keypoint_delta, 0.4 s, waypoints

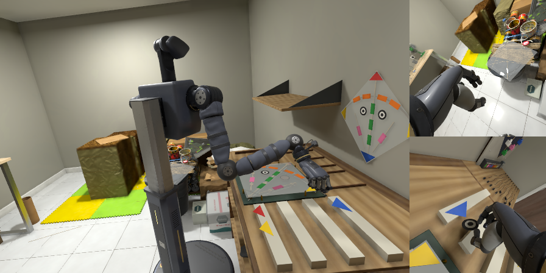R 413 495 741, 2 100 -5, 40 -5 -92, 5, tips 18 31 106, 18 59 107, 7 44 69, -10 40 62, -21 40 56. L -284 364 1611, 0 100 0, 76 0 -65, 33, tips 15 -23 125, 24 -71 126, 6 -71 125, -10 -40 66, -21 -39 59. Base. Camera 1427, -3 27 96, 99 11 0

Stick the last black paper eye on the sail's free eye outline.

R481503585491500502513500506t500501501i499503501m499500505r500500504l500499504 L499500502506499494499501500t500500500i500500500m500500500r500500500l499500500 B500500500
